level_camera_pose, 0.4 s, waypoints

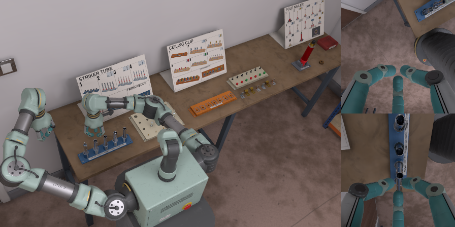R -207 1507 1045, 1 100 -1, 3 -1 -100, 16, tips 0 -16 147, 14 8 147, -14 8 147. L -390 1298 872, 0 100 0, 85 0 52, 9, tips 0 13 147, 11 -6 146, -11 -6 147. Base. Camera 1687, 9 78 62, 99 -11 0
R448877511501600499503499400016t500500500i500500500m500500500 L403825468500600500585500552009t500500500i500500500m500500500 B500500500

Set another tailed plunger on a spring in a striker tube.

R481881532501600499503499400016i499500500m500501500 L403825468500600500585500552010
